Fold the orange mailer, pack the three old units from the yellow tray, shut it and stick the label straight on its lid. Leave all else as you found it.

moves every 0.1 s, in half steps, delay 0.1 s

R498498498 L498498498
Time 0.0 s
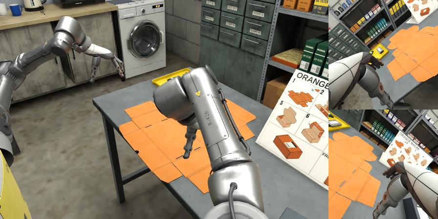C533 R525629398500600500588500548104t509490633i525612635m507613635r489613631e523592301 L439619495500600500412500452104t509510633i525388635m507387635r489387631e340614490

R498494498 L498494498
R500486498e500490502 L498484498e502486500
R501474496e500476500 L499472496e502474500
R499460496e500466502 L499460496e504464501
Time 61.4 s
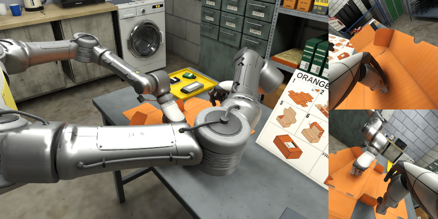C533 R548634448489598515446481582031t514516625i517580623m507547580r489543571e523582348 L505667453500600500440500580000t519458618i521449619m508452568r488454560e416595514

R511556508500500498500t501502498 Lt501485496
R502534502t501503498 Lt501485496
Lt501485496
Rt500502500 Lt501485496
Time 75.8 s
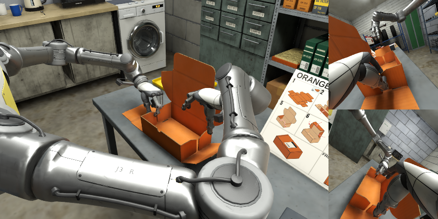C533 R525624424480594528446466577096t509494634i526607636m507605636r489544571e521581312 L486654474515586451430544556000t519455621i519438625m507452568r489453560e379604525

R546510430507512505500t502509500i500490500m500490500e480502439 Lt499483494
R553510421510512503500t501509500i500490500m500489500 Lt499483494
R553510421507514505500t502510500i500490500m500489500 Lt499483494
R551510422507514505500t502510500i500490500m500490500 Lt499483494
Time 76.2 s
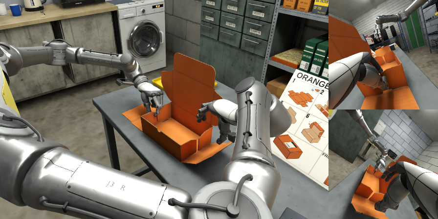C533 R536626408480591536455459579066t512509634i526591636m507590635r489544571e515582297 L486654474515586451430544556000t519455621i519438625m507452568r489453560e379604525

R546510430507512505500t502510500i500495500m500495500 Lt499483494
R536508446506508503500t500503500i500495500m500496500e486502472 Lt499484495
R523506465502504502500t500503500i500496500 Lt499484495
R508502485500502500500t500501500i500499500m500499500 Lt499484495
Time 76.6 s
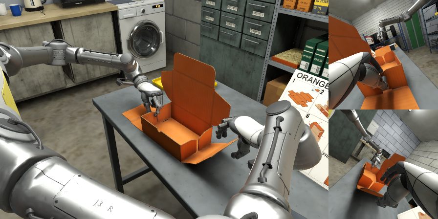C533 R545628395481589542463454580048t513518634i526583636m506582635r489544571e512583290 L486654474515586451430544556000t519455621i519438625m507452568r489453560e379604525

Rt500508499i500496499m500496499r500500498 Lt499484495
Rt500501500i500499500m501500500r500499500 Lt499484495
Rm500501500 Lt498484495
R500504502502500502500t500499500r500500501 Lt498484495
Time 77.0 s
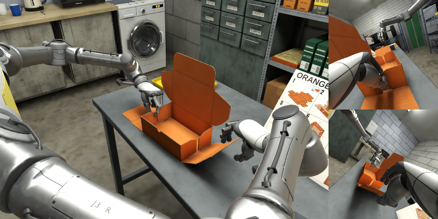C533 R546628394481589542463453580041t514522634i526580635m507579635r489544570e511583290 L486654474515586451430544556000t519455621i519438625m507452568r489453560e379604525

R504518503508500503500 Lt498484495i506526480
R508538503513500506500e497560510 Lt498484495
R512558502519498509500e493594519 Lt498484495
R514572502525498511500e488616531 Lt498484495
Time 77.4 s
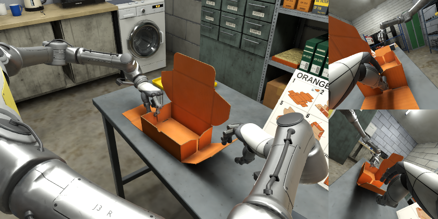C533 R547633394478585548465447577043t514521634i526581636m507581635r489543571e511594292 L486654474515586451430544556000t519455621i519438625m507452568r489453560e379604525

R514578504524498513500e484620542 Lt498484495
R509570509523498511500 Lt498484495
R495550522515494506500 Lt498484495
R483526532508492503500 Lt498484495
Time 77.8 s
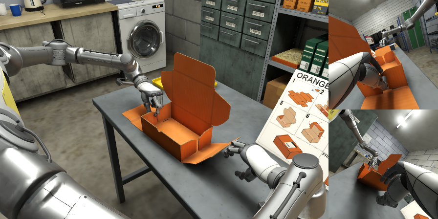C533 R549647395470574561468432567043t514521634i526581636m506581635r489543571e509611298 L486654474515586451430544556000t519455621i519438625m507452568r489453560e378604526

R475502537502490502500 Lt498484495
R473482537500490500500 Lt498484495
R473470537500490500500 Lt498484495
R473466535500490500500 Lt498485495i506526479
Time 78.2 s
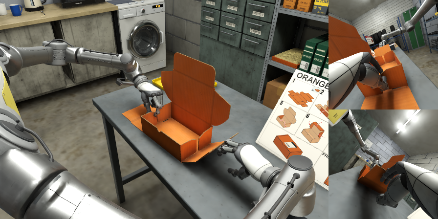C533 R545648402465571561465429562043t514521634i526581636m506581635r489543571e509615305 L486654474515586451430544556000t519455621i519438625m507452568r489453560e379604526

R473466537500488500500 Lt498485495
R472468539500488500500e513488526 Lt498485495
R470474540500490500500e513488526 Lt498484496
R470476540500490500500m501500501 Lt498484496
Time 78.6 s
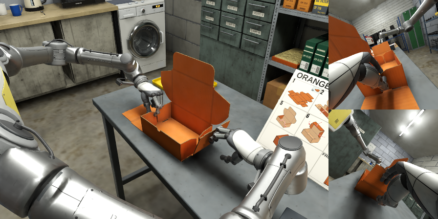C533 R539641411459571558460429558043t514521634i526581636m506581635r489543571e512613310 L486654474515586451430544556000t519455621i519439624m507452568r489453560e379604525

R468480542500490500500 Lt498484496
R466484544500492498500 Lt498484495
R464490543500494498500 Lt498484495
R466494542 Lt498484495
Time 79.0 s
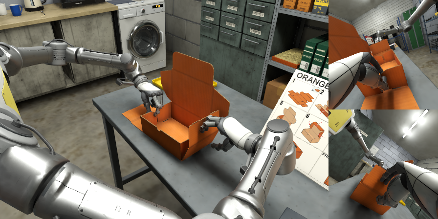C533 R533637419456571555456429556043t514521634i526581636m507581636r489543571e513613314 L486654474515586451430544556000t519455622i519439624m507452568r489453560e379604525

R464498541 Lt498484495
R464502541498500500500e503502519 Lt498484495
R469504536493500495500m499500499 Lt498484495
R476504529487500488500 Lt498484495
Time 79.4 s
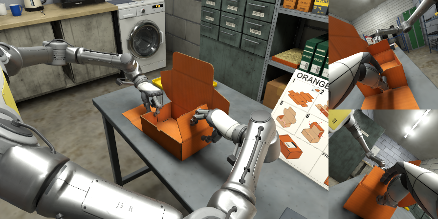C533 R526637428455571554455430555043t514521634i525580636m507581636r489543571e514614318 L486654474515586451430544556000t519455621i519439624m507452568r489453560e379604525

R483502520480500481500i500502500 Lt498484495
R488502513473500478500 Lt498484495
R488504511471500476500 Lt498484495
R488508511471500476500 Lt498484495
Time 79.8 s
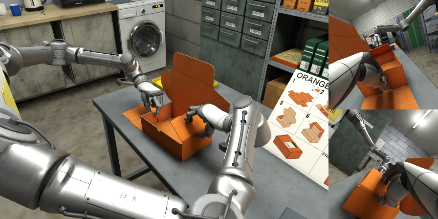C533 R523638432466585540446447566042t514521634i525579635m506581635r489543571e518605321 L486654474515586451430544556000t519455621i519439624m507452568r489453560e379604525

R490512511475500478500i501503500e516454516 Lt498484495
R493520509478500481500 Lt498484495
R493530505482500483500 Lt498484495
R492536503484500486500 Lt498484495
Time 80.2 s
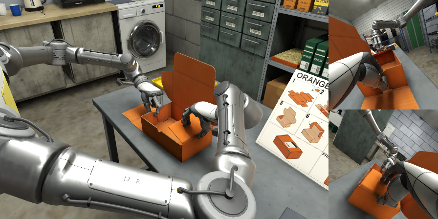C533 R522642433479595524440468573044t514521634i526582635m506582635r489543571e520597324 L486654474515586451430544556000t519455621i519439624m507452568r489453560e379604525

R490536503480500483500i500499500 Lt498484495
R487532504475500478500m501498501 Lt498484496
R487532506471500476500 Lt498484495
R491532507473500476500 Lt498484495
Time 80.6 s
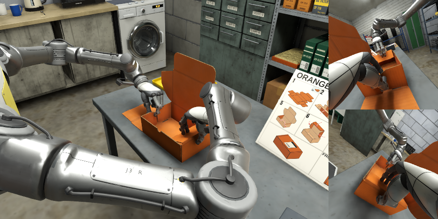C533 R520650433492599509437488577043t514521634i526581635m507581635r489543571e522594329 L486654474515586451430544556000t519455621i519439624m507452568r489453560e379604525

R493526505478500481500 Lt498484495
R495520503486500488500 Lt498484495
R496510501493500493500 Lt498484495
Rt500500501 Lt498484495
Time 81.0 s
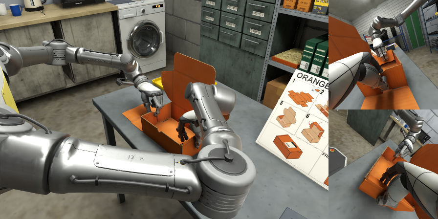C533 R520655433503600495436506577044t514521634i526581635m507580636r489543571e522592333 L486654474515586451430544556000t519455621i519439624m507452568r489453560e379604525

Lt498484495
Lt498484495
Lt498484495
Rt500501499m499499499 Lt498484495
Lt498484495
Lt498484495
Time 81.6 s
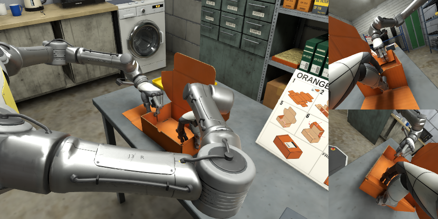C533 R520655433504600494437507577045t514520634i526581635m506581635r489543571e522592334 L486654474515586451430544556000t519455621i519439624m507452568r489453560e379604525

R500500500 Lt498484495
Lt498484495
Lt498484495
Rm500499500 Lt498484495
Rt501503500i500496500m501500500 Lt498484495
R498502500498500498500t501504500 Lt498484495
R500502500496500497500t500500501i499500500 Lt498484495
R502502498t500506499i499497499m500496499r500500499 Lt498484495
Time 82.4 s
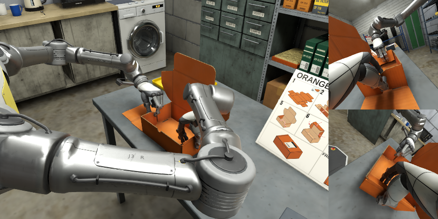C533 R520655433505600494437508577042t514522634i526580635m507582635r489543571e522592334 L486654474515586451430544556000t519455621i519439624m507452568r489453560e379604525

R503502496t500506499r500500498 Lt498484495
R503502494498500498500t500506499i500495500m499495499r500500497 Lt498484495
R503502496496500497500t500504500 Lt498484495
R503502496496500497500t500503500i500496500 Lt498484495
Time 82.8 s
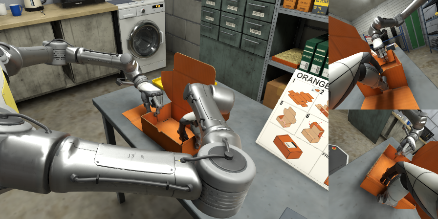C533 R521655432506600493437509577036t515527633i526579635m507579635r489544569e522591334 L486654474515586451430544556000t519455621i519439624m507452568r489453560e379604526

R503502496t500503500i499495500m500496500 Lt498484495
R505500497498500498500t500503499i499495499 Lt498484495
R505500495t500503499m500496499r500500499 Lt498484496
R505502495496500497500t500503499i500495499m500496499 Lt498484496
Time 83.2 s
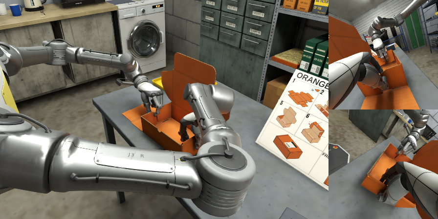C533 R522655431507599491437512576029t515531633i525576635m507576635r489544568e522591334 L486654474515586451430544556000t519455621i519439624m507452568r489453560e379604526

R505502495t500502500 L496510499t498484495
R505502497498502498500t499502500 Lt497485495
Rt499502500 Lt497485495
Rt499502500 Lt497485495
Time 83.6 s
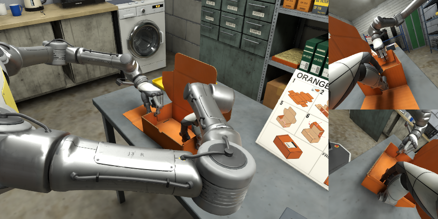C533 R523656430509599489437514576027t516532633i526575635m507575635r489544568e522590334 L487654474515586451430544556000t519455621i519438625m507452568r489453560e379604525

Rt499502500 Lt497485496
Rt499502500 L496510499498500500500t497485496
Rt499502499 Lt497485496
Rt499502499 Lt497485495
Rt499502499 Lt497485495
Rt499502500 Lt497485495
Rt499502500 Lt497485496
R503500496504500503500t499502500e501498494 Lt497485496
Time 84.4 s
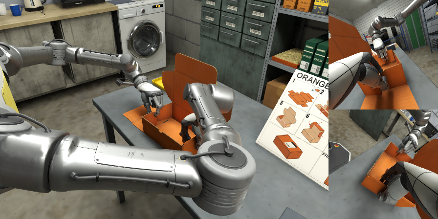C533 R523656430509599489437514576027t516532633i526575635m507575635r489544568e522590334 L487654474515586451430544556000t519455621i519438625m507452568r489453560e379604525

R503498494509500507500t499502499 Lt497485496
R505498495516500514500t500505499i499495500m500496500 Lt497485496
R505496493522502519500t500506498i499495499m500495499r500500499 Lt497485495
R507494491527502522500t500509498i500495499 Lt497485495
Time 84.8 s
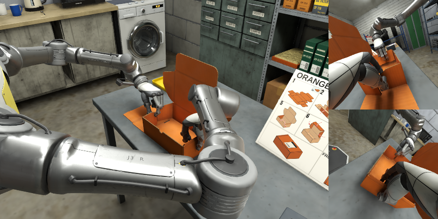C533 R523655430500600499436501577027t515530634i525573635m507573635r489545568e522592329 L487655474515586451430544555000t519455621i519438625m507452568r489453560e379604525

R507494493529502524500t501513497i500495499m500496499r500500498 Lt497485495
R505496495525502522500t501515496 Lt497485495
R505498497518502517500t502517495 Lt497485495
R500500500511502510500t501517495i499495499m500496499r500499499 Lt497485495
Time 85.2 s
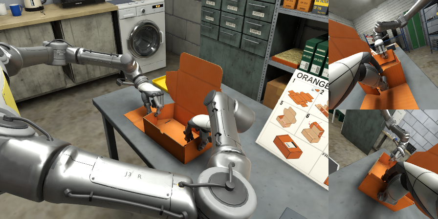C533 R524654429488598515438481576024t515531634i525571635m507571634r489546566e520597324 L487655474515586451429544555000t519455621i519438625m507452568r489453560e379604525

R498500502t501517495i499494499m500495499 Lt497485495
R496500501502500502500t501518495r500499499 Lt497485495
Rt501519494i500494498m500495498r500500499 Lt497485495
Rt502520494i499493498m499494498r500500499 Lt497485495
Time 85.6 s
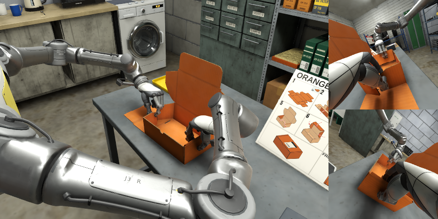C533 R524654429485597518438476575020t516533633i525569635m507569635r489545565e520599323 L487655474515586451429544555000t519455621i519438625m507452568r489453560e379604525

Rt502521493r500500499 Lt497485495
Rt502522493i499492498m500494498r500500499 Lt497485495
Rt502523493m500493498r500500499 Lt497485495
Rt502523491i499491497m500493497r500500499 Lt497485495
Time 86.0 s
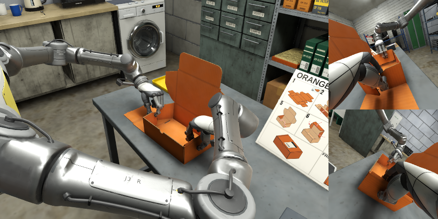C533 R524654429485597518438476575018t516534633i525569635m507569635r489546563e520599323 L487655474515586451429544555000t519455621i519438625m507452568r489453560e379604525

R495500503498500500500t501513496i499495498m500496498 Lt497484495
R495500505493500495500t500501500i500499500m500499500r500500501 Lt497484495
R493502507485500490500t500499500i500501500m500501500r500500501 Lt497485495
R493506507478500483500t500499500e509468521 Lt497485495
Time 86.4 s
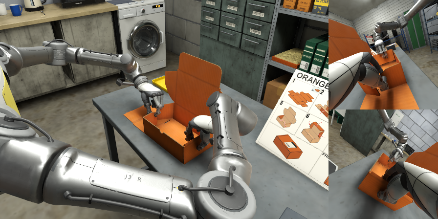C533 R524654429489599513437483576021t516532634i525569635m507569635r489546564e520597324 L487655474515586451429544555000t519455622i519438625m507452568r489453560e379604525

R493508507475500478500e510466530 Lt497485495
R493508507473500478500e509466536 Lt497484495
R493508505474500480500 Lt497484495
R495506503480500483500 Lt497485495
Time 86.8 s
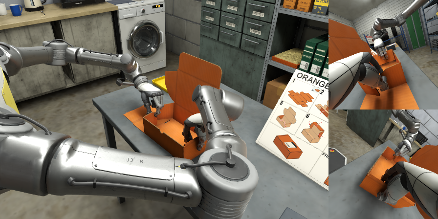C533 R523655430502600496436504577024t515531634i525571635m507571635r489546564e522591330 L487655474515586451429544555000t519455622i519438625m507452568r489453560e379604525

R498504502487500488500m499499500 Lt497485495
Rt501503499 Lt497485495
Lt497484495
Rt501503499 Lt497484495
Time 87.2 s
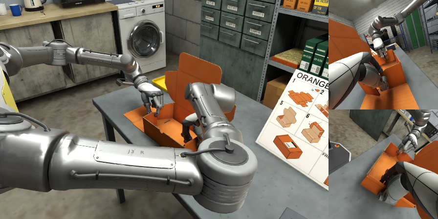C533 R523655430509599489437514576024t515531634i525571635m506571635r489546564e523588334 L487655474515586451429544555000t519455622i519438625m507452568r489453560e379604525

Ri499498500m500498499 Lt497485495
Rt500508498i499496499m500496499r500498507 Lt497485495
Rt502519495i499491498m500491497r500498504 Lt497485495
Rt503529489i499486495m500486494r500500499 Lt497484495
Rt502528490r500500497 Lt497484495
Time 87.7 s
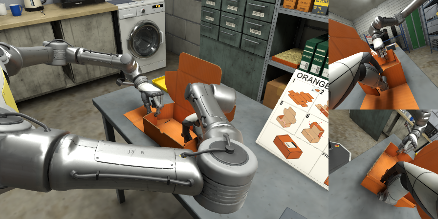C533 R524656429509599489437514576020t516533633i525569635m507570634r489544568e523588334 L487655474515586451429544555000t519455622i519438625m507452568r489453560e379604525

Rt502528490i498487496m499487495r500500497 Lt497485495
R496500501t502527490r500501497 Lt497485495
Rt502527489r500501497 Lt497484495
Rt502527489r500501497 Lt497484495
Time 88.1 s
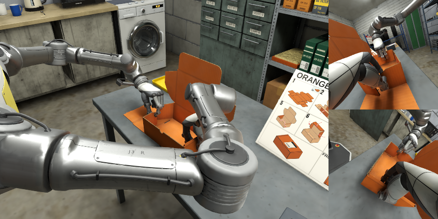C533 R524656429509599489437515576016t516535633i525566634m506567634r489546565e523588334 L487655474515586451429544555000t519455622i519438625m507452568r489453560e379604525

Rt502527489r500501497 Lt497485495
R495500503502500500500t502526490 Lt497485495
R498498502507500505500t502525490 Lt497484495
R498498500513500510500t501525490 Lt497484495
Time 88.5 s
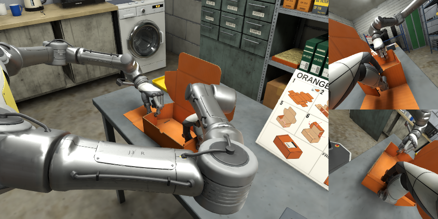C533 R524656429509599489437514576014t516536633i525566634m506567634r489547561e523589333 L487655474515586451430544555000t519455622i519438625m507452568r489453560e379604525

R500498498518502517500t501524490 Lt497485495
R501496496523502521500t501524490 Lt497485495
R503494496527500522500t501524490m500491496 Lt497485495
R503494496527500522500t501525490 Lt497484495
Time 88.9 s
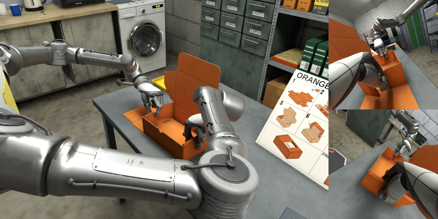C533 R523655429496600504436494577012t516536633i524565634m506565633r489548561e521594326 L487655474515586451430544555000t519455622i519438624m507452568r489453560e379604525

R503494496522502519500t501526490m500493497 Lt497484495
R502496498514502512500t501526489i499492497 Lt497485495
Rt501529488i499489496m500490496 Lt497485495
R498498500501502504500t501529488 Lt497484495
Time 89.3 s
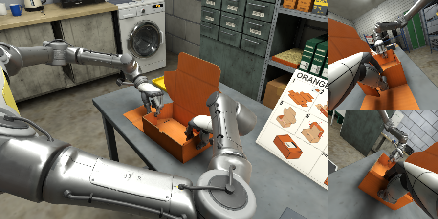C533 R524654429486597518438477575012t516536633i524564634m506564633r489548561e520599323 L487655474515586451430544555000t519455622i519438624m507452568r489453560e379604525

Rt501529488 Lt497484495
Rt501530488i499490497 Lt497485495
Rt501530488m499491496 Lt497485495
Rt501530488 Lt497485495
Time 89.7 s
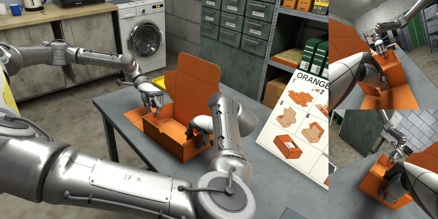C533 R524654429486597518438477575011t516536633i525563634m507564634r489548561e520599323 L487655474515586451430544555000t519455622i519438624m507452568r489453560e379604525

Rt501529488 Lt497484495
Rt501529488 Lt497484495
Rt501529488 Lt497485495
Rt500529488 Lt497485495
R496500501t500529488 Lt497485495
Rt500529488 Lt497484495
Rt500529487 Lt497484495
Rt500529487 Lt497484495
Rt500529487 Lt497485495
Rt500526490i499491497m500492497 Lt497485495
R496500501496500499500t500512496i499496498m500496498 Lt497484495
R495500503493500495500t500499500i499500500m499500500r500500501 Lt497484495
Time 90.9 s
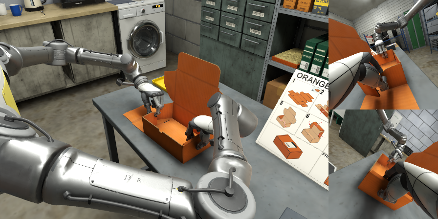C533 R524654429486597518438477575011t516536634i525563635m507564634r489548561e520599323 L487655474515586451430544555000t519455622i519438624m507452568r489453560e379604525

R493502505486500488500i500501500m500501500r500500501e509474519 Lt497484495
R493506505476500483500m500501500 Lt497485495
R493506505473500478500t500501500i500501500m500501500 Lt497484495
R493506505473500478500r500500499 Lt497484495
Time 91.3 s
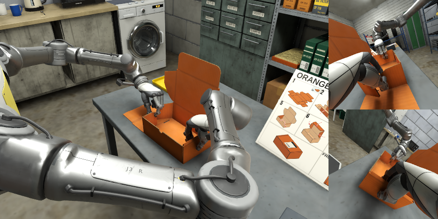C533 R523655429495600505436494577016t516533634i525566635m506566634r489548562e522592328 L487655474515586451430544555000t519455622i519438624m507452568r489453560e379604525

R495506505476500481500t500501499 Lt497484495
R495504505484500486500m500499499 Lt497484495
R498502502491500491500 Lt497484495
Rt500501500i501501500m501502501r500499503 Lt497484495
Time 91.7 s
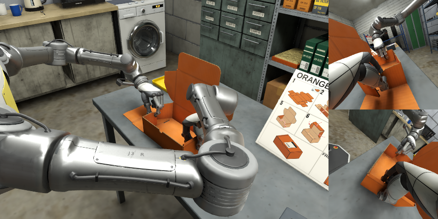C533 R523655430508599490437513577018t516532634i525567635m506566634r489548561e523588334 L487655474515586451429544555000t519455622i519438625m507452568r489453560e379604525

Rt500503500i500499500m501500501r500496510 Lt497484495
Rt500507499i500497499m500497499r500496507 Lt497484495
Rt501510498i499494499m499494498r500499501 Lt497484495
Rt502519494i498490497m499490496r500501497 Lt497484495
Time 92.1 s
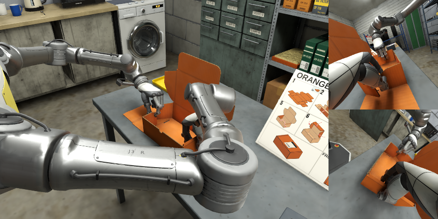C533 R523655430509599489437514576017t516534634i526567635m507567635r489544567e523588334 L487655474515586451429544555000t519455622i519438625m507452568r489453560e379604525

Rt503528489i498486495m499487494 Lt497484495
Rt503528489r500501497 Lt497484495
R498500502500502500500t503528489i498487496m500488495r500501497 Lt497484495
R496500501t502527489 Lt497484495
